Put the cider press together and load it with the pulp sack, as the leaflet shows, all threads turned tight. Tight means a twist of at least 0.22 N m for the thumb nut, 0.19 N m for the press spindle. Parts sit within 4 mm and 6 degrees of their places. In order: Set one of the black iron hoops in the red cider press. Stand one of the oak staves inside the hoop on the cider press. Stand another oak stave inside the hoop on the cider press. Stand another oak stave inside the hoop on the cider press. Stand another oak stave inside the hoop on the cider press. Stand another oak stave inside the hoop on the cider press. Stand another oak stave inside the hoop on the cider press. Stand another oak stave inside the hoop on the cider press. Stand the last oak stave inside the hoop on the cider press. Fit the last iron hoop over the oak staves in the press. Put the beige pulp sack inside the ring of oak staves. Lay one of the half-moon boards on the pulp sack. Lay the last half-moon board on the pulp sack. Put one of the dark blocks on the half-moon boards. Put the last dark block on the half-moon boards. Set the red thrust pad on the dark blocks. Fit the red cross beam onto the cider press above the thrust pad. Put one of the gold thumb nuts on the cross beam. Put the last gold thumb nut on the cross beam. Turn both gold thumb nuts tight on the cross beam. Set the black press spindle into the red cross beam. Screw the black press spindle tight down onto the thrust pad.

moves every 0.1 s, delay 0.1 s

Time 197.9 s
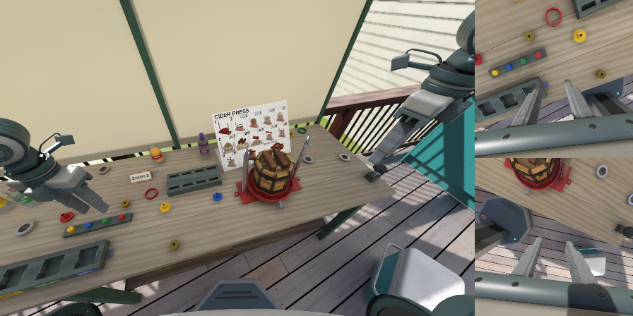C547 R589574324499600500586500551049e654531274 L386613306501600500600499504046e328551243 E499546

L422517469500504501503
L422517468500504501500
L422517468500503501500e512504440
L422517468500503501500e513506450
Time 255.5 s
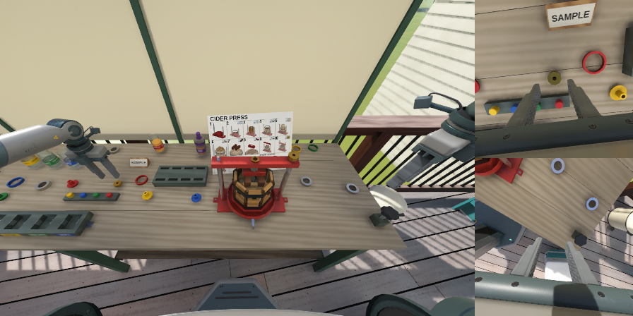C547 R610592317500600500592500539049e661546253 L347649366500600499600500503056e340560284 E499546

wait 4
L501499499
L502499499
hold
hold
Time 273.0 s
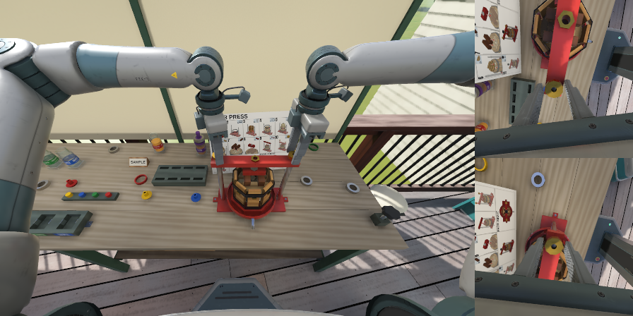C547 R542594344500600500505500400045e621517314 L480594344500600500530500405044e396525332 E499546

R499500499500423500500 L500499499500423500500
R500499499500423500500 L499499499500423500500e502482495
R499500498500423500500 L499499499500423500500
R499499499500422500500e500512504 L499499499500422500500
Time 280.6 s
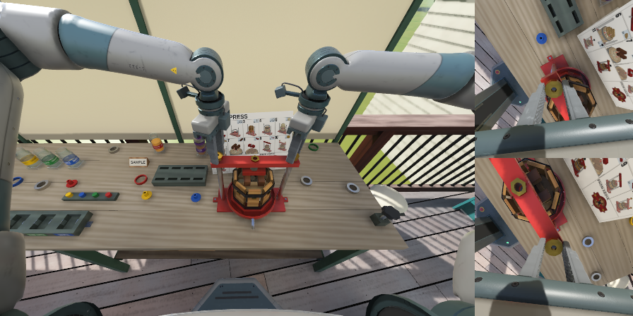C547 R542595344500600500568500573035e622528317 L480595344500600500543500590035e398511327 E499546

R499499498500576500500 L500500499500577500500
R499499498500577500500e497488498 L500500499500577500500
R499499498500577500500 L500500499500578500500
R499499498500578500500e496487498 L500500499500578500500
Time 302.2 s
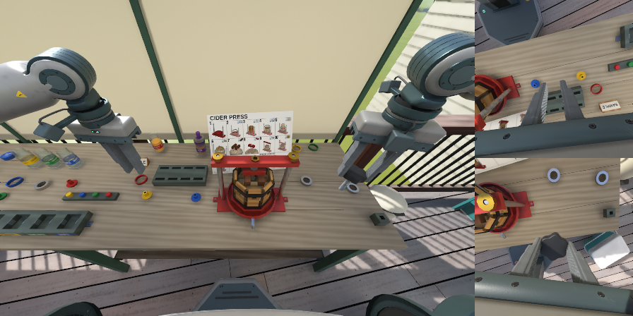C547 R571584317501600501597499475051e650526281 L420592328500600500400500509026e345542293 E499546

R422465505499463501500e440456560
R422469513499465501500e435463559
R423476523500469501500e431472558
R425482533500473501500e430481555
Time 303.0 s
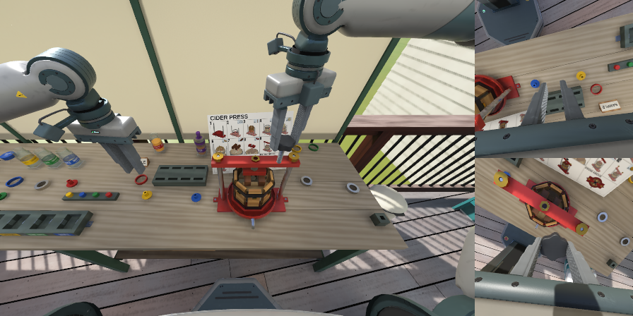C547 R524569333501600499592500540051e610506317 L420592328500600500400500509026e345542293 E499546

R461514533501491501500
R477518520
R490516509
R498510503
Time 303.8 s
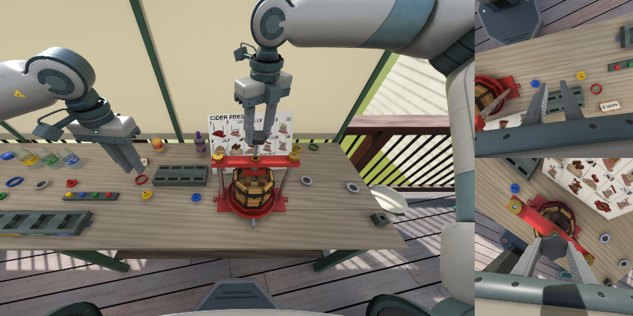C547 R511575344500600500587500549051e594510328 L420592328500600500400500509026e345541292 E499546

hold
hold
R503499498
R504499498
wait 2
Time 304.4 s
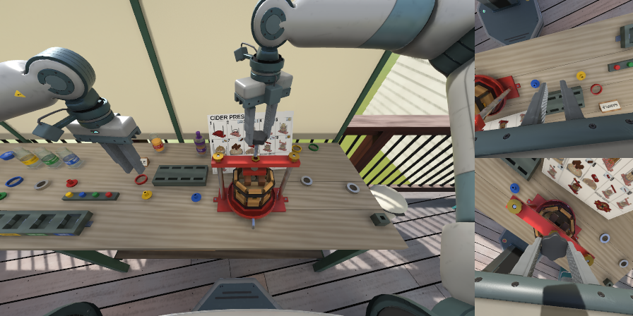C547 R511575344500600500587500549051e595510328 L420592328500600500400500509026e345541292 E499546

hold
hold
R501500498
R501502498
R501504498
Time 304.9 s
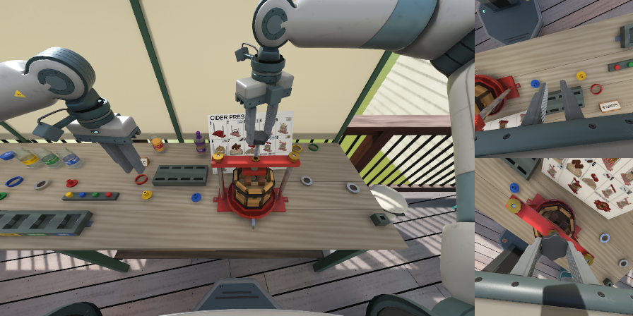C547 R512575344500600500587500549051e595510328 L420592328500600500400500509026e345541292 E499546

R501505498
R501506498
R501506498
R501506499
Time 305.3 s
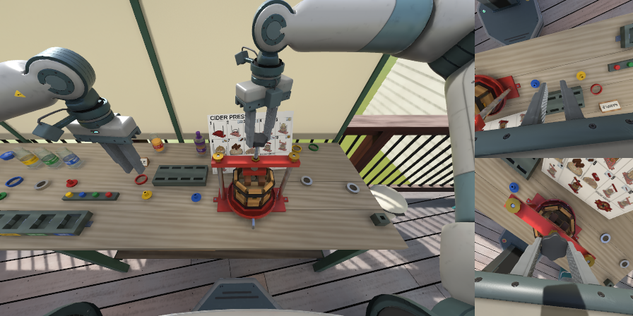C547 R512577344500600500587500549051e595511328 L420592328500600500400500509026e345541292 E499546

R501506499
R501506499
R501506499
R501506499
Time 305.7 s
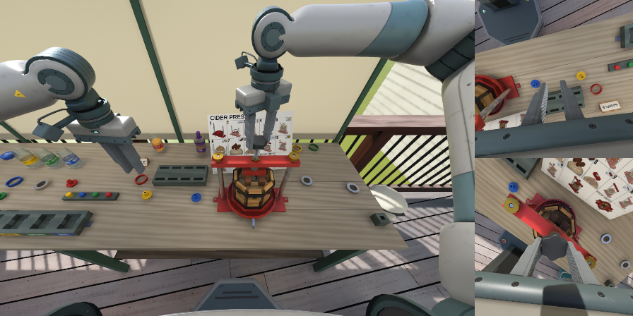C547 R512580344500600500587500549051e595512329 L420592328500600500400500509026e345541292 E499546

R501506499
R501506498
R501506498e499502501
R501506499
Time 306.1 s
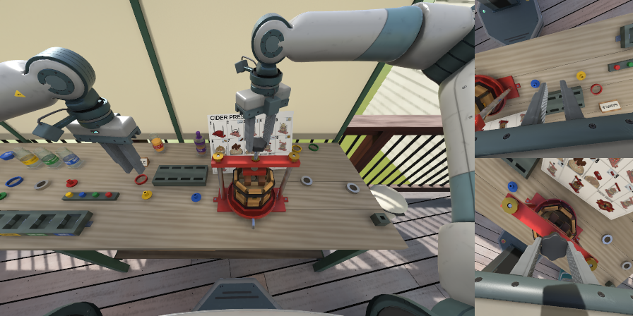C547 R512582344500600500587500549051e595514329 L420592328500600500400500509026e345541292 E499546

R501506499
R501506499
R501506499
R501506499
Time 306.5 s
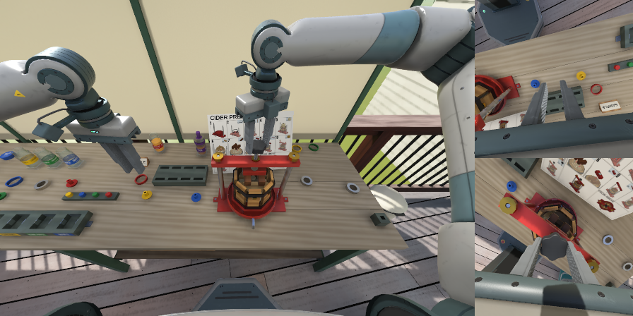C547 R512584344500600500587500549051e595514329 L420591328500600500400500509026e345541292 E499546

R501506499
R501505498
hold
hold
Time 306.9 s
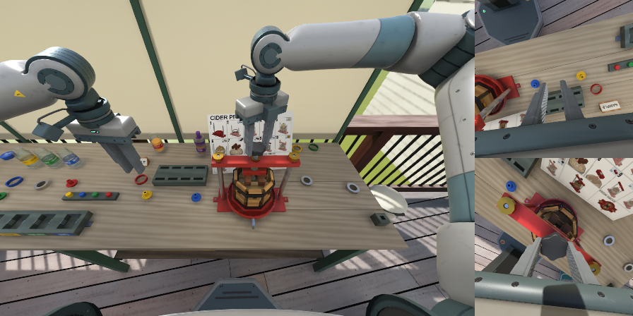C547 R512586344500600500587500549051e595516330 L420591328500600500400500509026e345541292 E499546

hold
R502500499500522500500
R501500499500545500500e497489497
R501500499500564500500
R501500499500571500500e496480493
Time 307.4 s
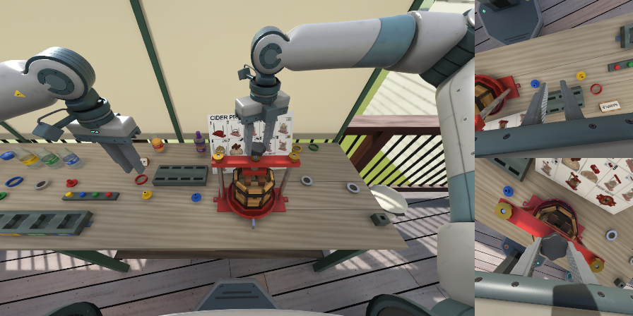C547 R512586344500600500595500532051e595515329 L420592328500600500400500509026e345541292 E499546

R501500499500573500500
R501500499500574500500e495479492
R501500499500574500500
R501500499500574500500e493478492
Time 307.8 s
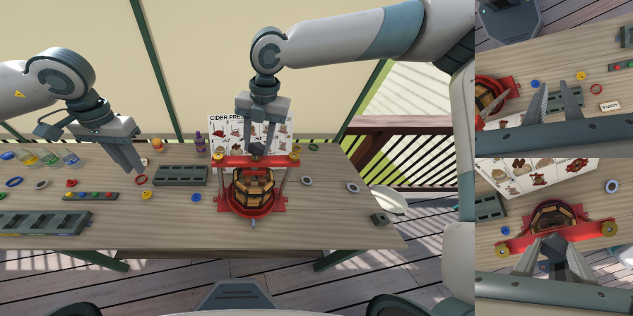C547 R511586344500600500593500464051e594508327 L420592328500600500400500509026e345541292 E499546

R501500499501574500500
R501500499501574500500e491476490
R501500499500574500500
R501500499500574500500e489476489
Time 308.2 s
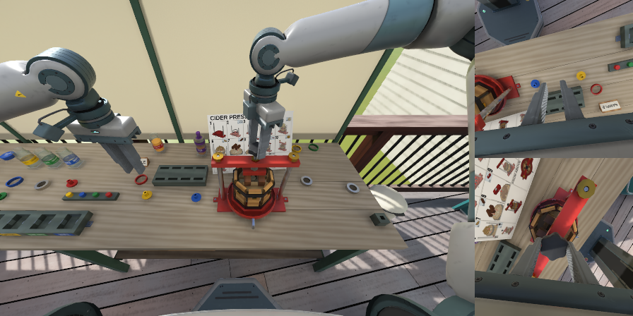C547 R511587344500600500537500407051e592501324 L420592328500600500400500509026e345541292 E499546

R501500499500574500500
R501500499500574500500e486474488
R501500499500574500500
R501500499500574500500e482473486
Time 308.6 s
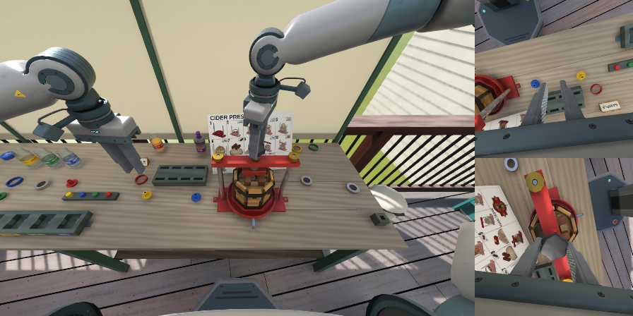C547 R511587344500600500448500414051e589493320 L420592328500600500400500509026e345541292 E499546

R501500499500574500500
R501500499500574500500e478472484
R501500499500574500500
R501500499500574500500e473471482
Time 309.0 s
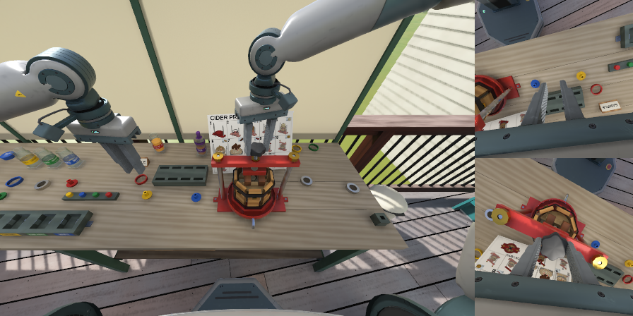C547 R511587344500600500402500480051e584484315 L420592328500600500400500509026e345541292 E499546

R501500499501574500500
R501500499501574500500
R501500499501573499500e465474479
R501500499500566500500
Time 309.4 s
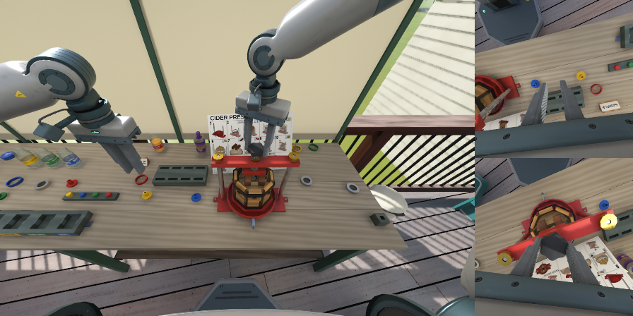C547 R511587344500600500419500558051e575474309 L420592328500600500400500509026e345541292 E499546

R501500498500527500500e504506506
R501500498500482500512e539538531
R502500499500446500500
R502500499499429500500
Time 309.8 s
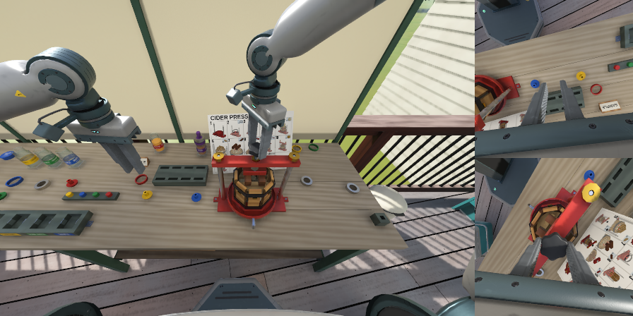C547 R512587344501600501450500587052e574473308 L420592328500600500400500509026e346541293 E499546

R502499501500424500500
R500498499500423500500
R500498499500423500500e519534519
R501499499500423500500
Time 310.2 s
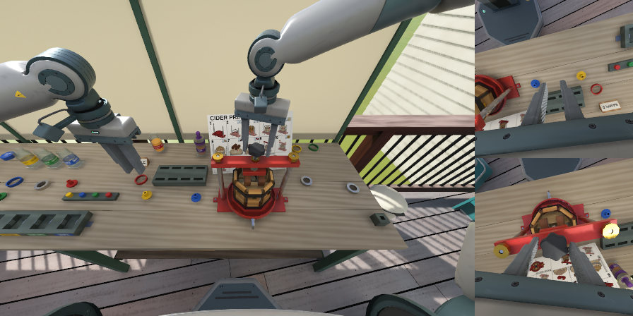C547 R511587344500600500403500524063e586487317 L420592328500600500400500509026e345541292 E499546

R502500500500423500500e512529515
R502500499499423500500
R501500499500423500500e508527513
R501499499500423500500
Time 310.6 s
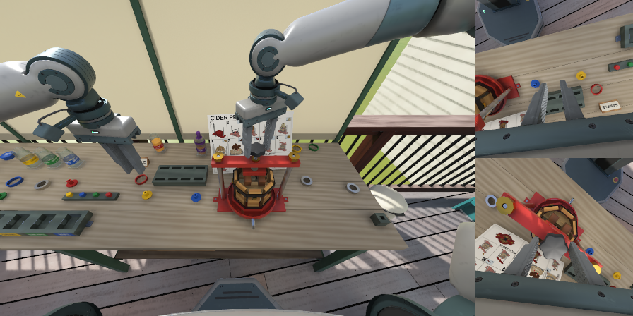C547 R512587344500600500418500442063e591497322 L420592328500600500400500509026e345541292 E499546

R501499499500423500500e506525511
R501499499500423500500
R501499499500423500500e504523510
R501500499500423500500
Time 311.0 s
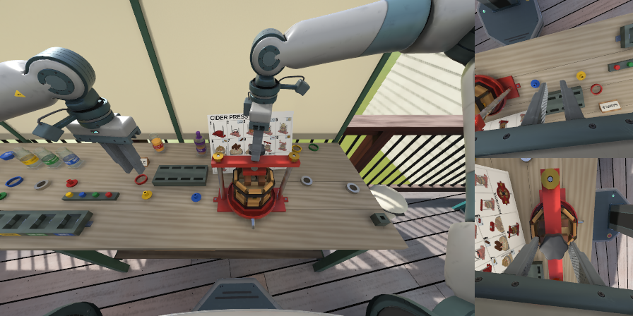C547 R512587344500600500491500400063e594505326 L420592328500600500400500509026e345541292 E499546

R501499499500423500500
R501500498500423500500e502522509
R501499499500423500500
R501500499501423500500
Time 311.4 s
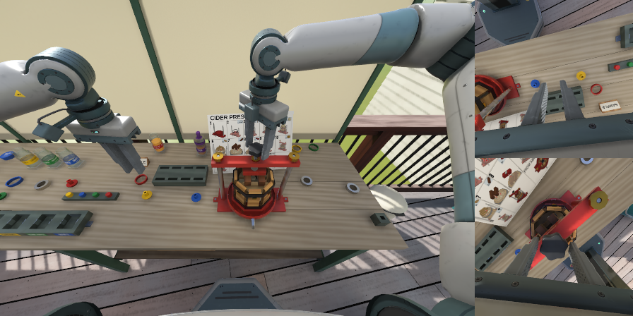C547 R512587344500600500569500428063e595513329 L420592328500600500400500509026e345541292 E499546

R501500498500423500500e501520507
R501500499500423500500
R501499499500423500500
R501499499500423500500e500519506
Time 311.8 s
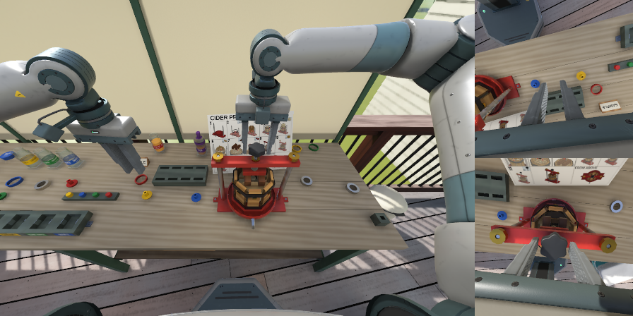C547 R512587344500600500600500494063e595519331 L420592328500600500400500509026e345541292 E499546

R501499499500422500500
R501499499500426500500
R501499498500446500500e499512504
hold
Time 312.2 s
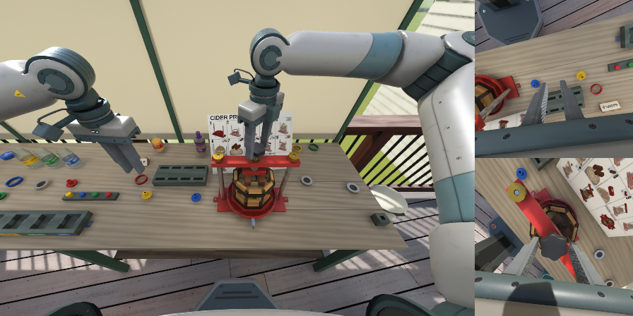C547 R512587344500600500562500579063e595525333 L420591328500600500400500509026e345541292 E499546

hold
R501500499500497500500
hold
hold
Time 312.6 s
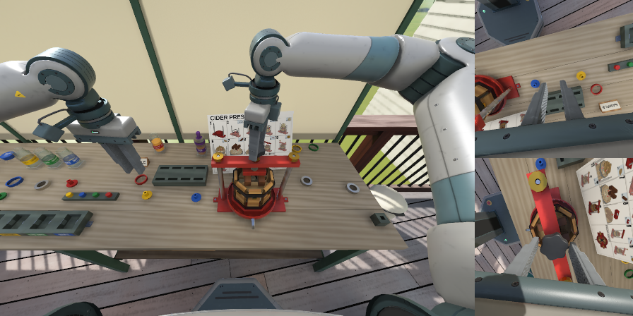C547 R511587344500600500539500592063e595526333 L420592328500600500400500509026e345541292 E499546

hold
R502499499500524500480
R502499498500547500500e501491497
R502499499500567500500
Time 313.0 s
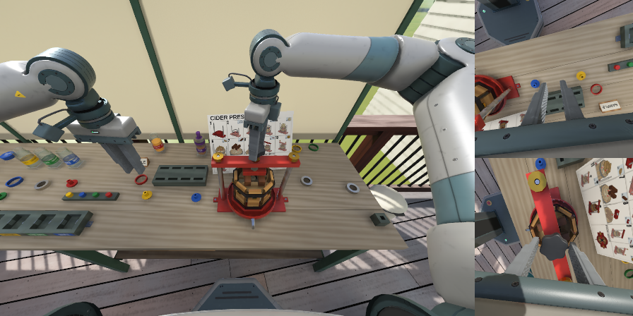C547 R511587344500600500543500590051e595526333 L420592328500600500400500509026e345541292 E499546

R501499499500574500500e500483495
R501499499501576500492
R501499499501577500500
R501499499501577500500e499482494
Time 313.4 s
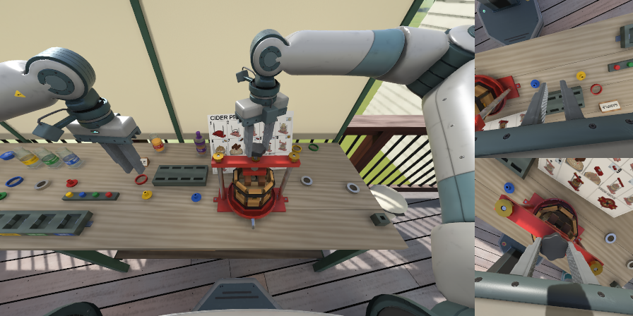C547 R512588344500600500594500535051e596521332 L420592328500600500400500509026e345541292 E499546

R501499499500577500500
R501499499500577500500e498479493
R502499499500577500500
R502499499501577500500e496479493
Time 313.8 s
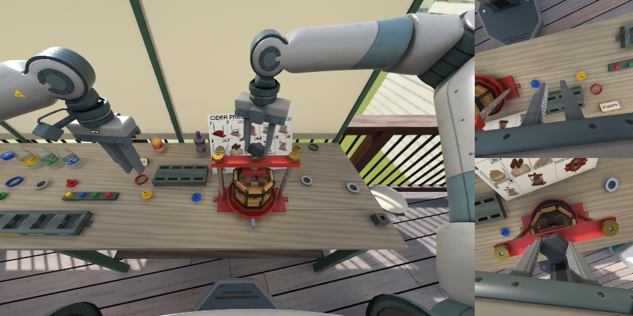C547 R511587344500600500588500453051e595515330 L420591328500600500400500509026e345541292 E499546

R502499499501577500500
R501499499501577500500e494478492
R501499499500577500500
R501499499500577500500e493476491
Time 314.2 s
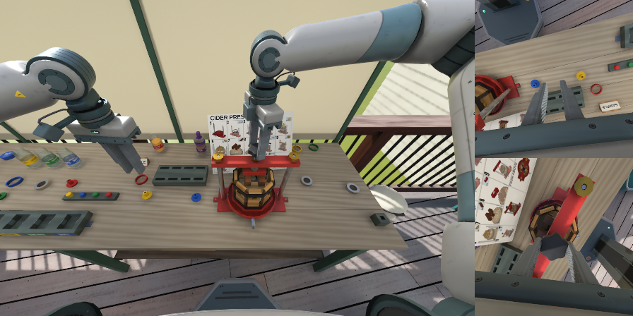C547 R512588344500600500522500402051e594509327 L420592328500600500400500509026e345541292 E499546

R501499499501577500500
R501499499501577500500e491475490
R502499499500576500500
R502499499500576500500e488474488
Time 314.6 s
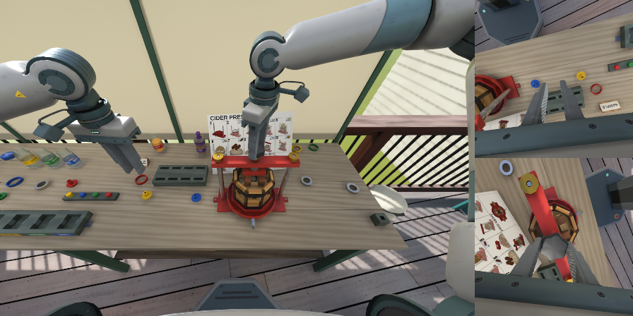C547 R511588344500600500441500420051e592501324 L420592328500600500400500509026e345542292 E499546

R502499499500577500500
R501499499500577500500
R501499499500577500500e482473486
R501499499500577500500
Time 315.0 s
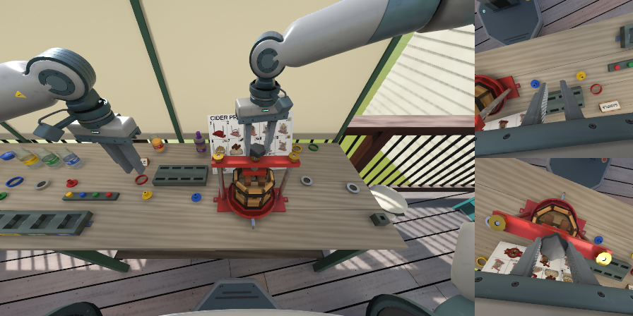C547 R512588344500600500400500491051e589492320 L420592328500600500400500509026e345541292 E499546

R501499499500577500500
R501499499500577499500e476471483
R502499499500569499500
R502499499500529499500e496498500
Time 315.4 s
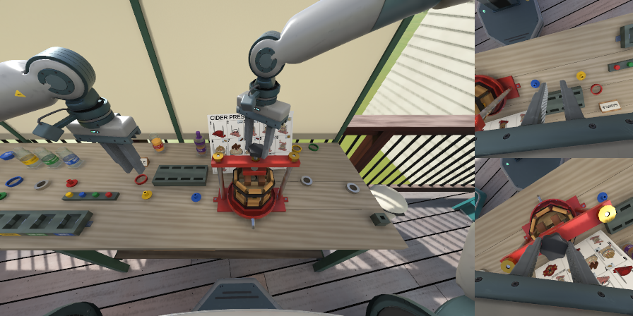C547 R511588344500600500428500570051e583483315 L420591328500600500400500509026e345541292 E499546

R502499499500483499512
R502499499500446500500
R502499499500429500500
R501499499500424500500e518532519
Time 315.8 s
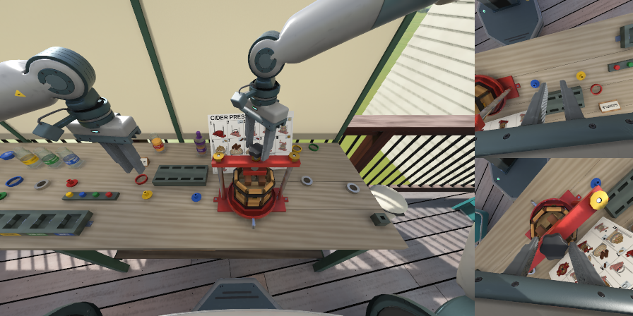C547 R512588344500600500433500574063e584484316 L420592328500600500400500509026e346541293 E499546

R501499498500423500500
R500499498500423499500e511528515
R501500498500423500500
R501500499500423500500e509527513
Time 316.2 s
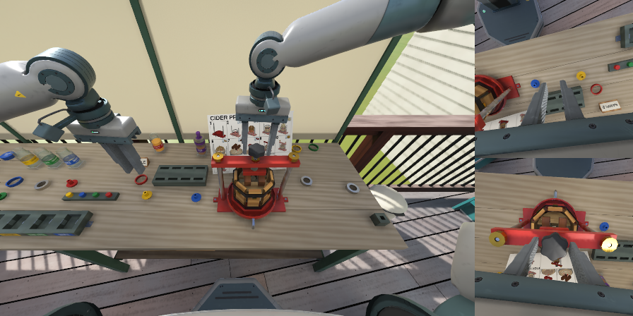C547 R512588344500600500400500499063e590495321 L420592328500600500400500509026e345541292 E499546

R502500499500423500500
R502499499500423500500
R501499499500423499500e506524511
R501499499500423499500
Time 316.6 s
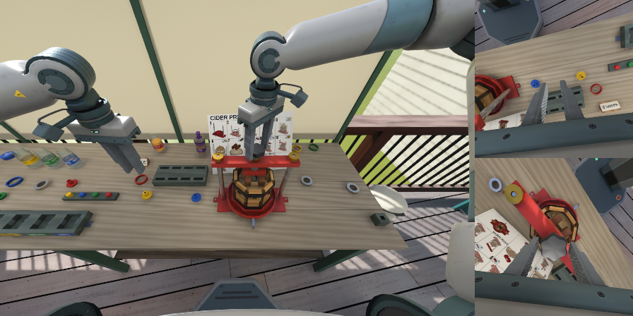C547 R512588344500600500435500424063e593503325 L420592328500600500400500509026e345541292 E499546

R501499499500423500500e503522509
R501500499500423500500
R501500499500423500500e503521508
R501499499500423500500
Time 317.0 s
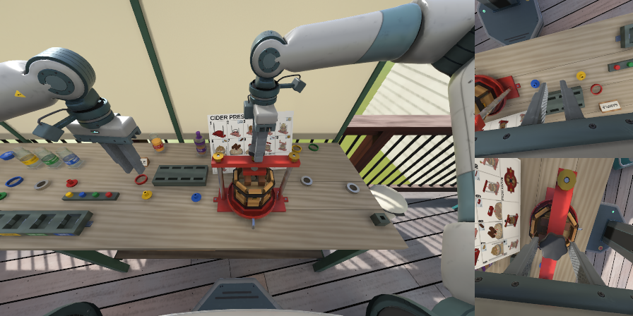C547 R512588344500600500515500401063e595510328 L420592328500600500400500509026e345541292 E499546

R501499499500423500500
R501499499500423500500e501522508
R501500499500423500500
R501500499500423500500e500518506
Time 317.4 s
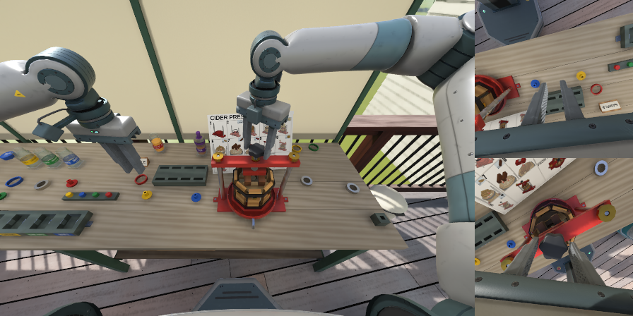C547 R512588344500600500579500438063e595517330 L420592328500600500400500509026e345541292 E499546

R501500498500423500500
R501499499500423500500
R501499499500423500500e499519506
R501499499500423500500
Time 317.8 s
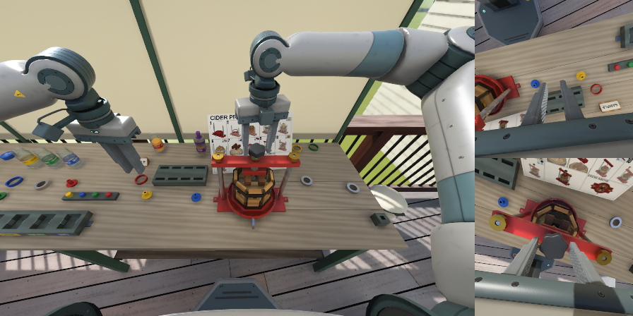C547 R512588344500600500598500519063e596523332 L420592328500600500400500509026e345541292 E499546

R501499499500426500500e500514504
R501500499500446500500
hold
hold
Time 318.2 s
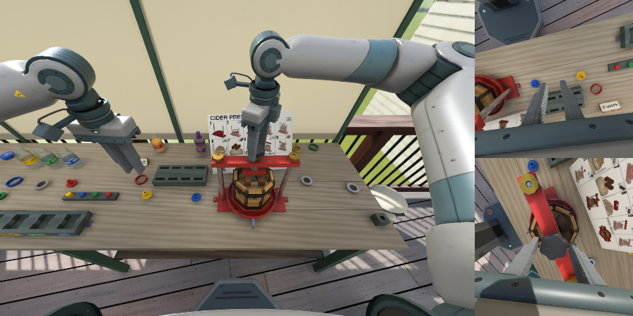C547 R512588344500600500545500589063e595528334 L420592328500600500400500509026e345541292 E499546

R501499498500497500500
hold
hold
R501499499500524500480
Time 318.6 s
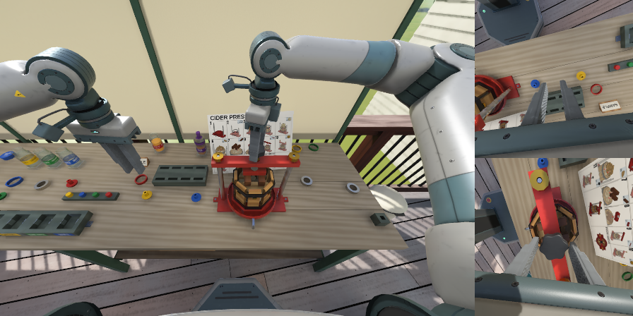C547 R512588344500600500536500593063e595528334 L420592328500600500400500509026e345541292 E499546

R501499499500548501500
R501499499500567501500e501487496
R501499499500574500500
R501499499500576500491
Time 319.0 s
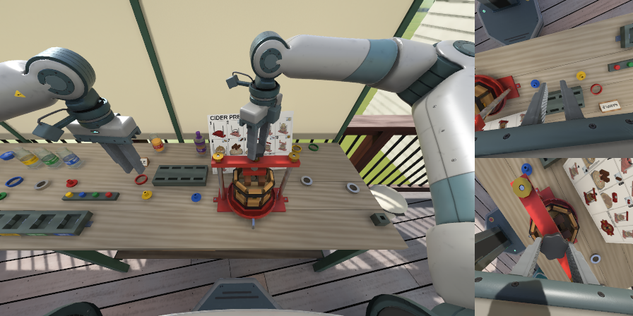C547 R512588344500600500569500572051e596526333 L420592328500600500400500509026e345541292 E499546

R501499499500577500500e499483495
R501499499501577500500
R501499499501577500500e499480494
R501499499501577500500
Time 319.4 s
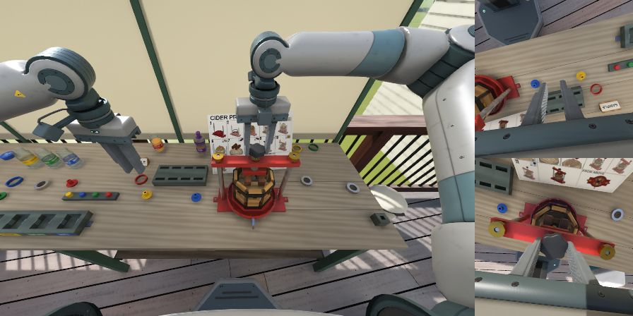C547 R512588344500600500600500496051e596521332 L420592328500600500400500509026e345541292 E499546

R502499499500577500500e498481494
R502499499500578500500
R502499499500578500500e497480493
R502499499500578500500
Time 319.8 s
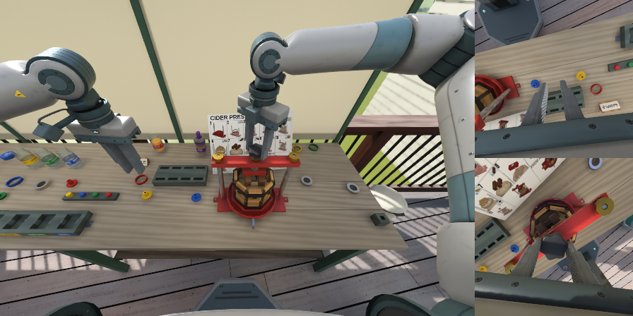C547 R511589344500600500563500422051e595515330 L420592328500600500400500509026e345541292 E499546

R502499499500577500500e495478492
R502499499500577500500
R502499499500577499500
R502499498500577499500e492477492
